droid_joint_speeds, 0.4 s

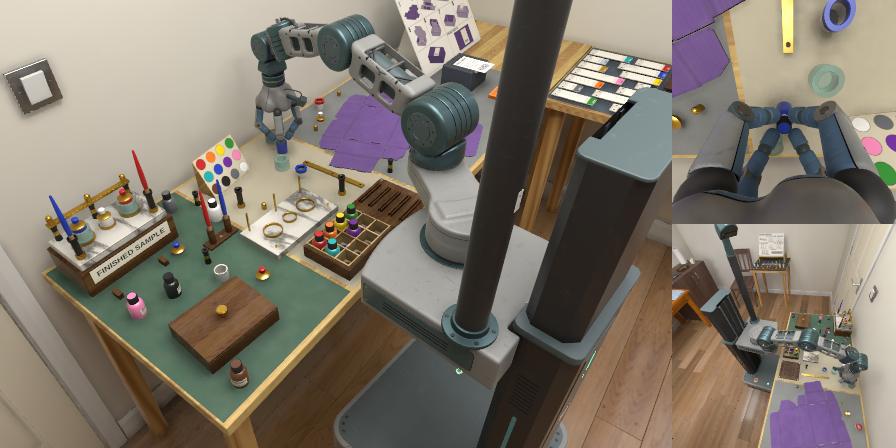R joints 35 -32 65 49 0 67 -53, 724 -126 818, 0 0 -100, 65 76 0, 23, tips 0 -20 158, 21 0 158, 0 22 157, -22 0 157. Torso joints 569. Base. Camera -266 662 1595, 53 -53 -67, -73 -68 -3

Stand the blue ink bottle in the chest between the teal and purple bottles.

[-0.01, 0.01, 0.02, -0.01, 0.00, -0.01, 0.00, 0.98, 0.000, 0.015, -0.006, -0.018, 0.000, -0.008, 0.000, -0.016, -0.006, 0.016, 0.000, -0.007, 0.000, 0.000, 0.000, 0.000]
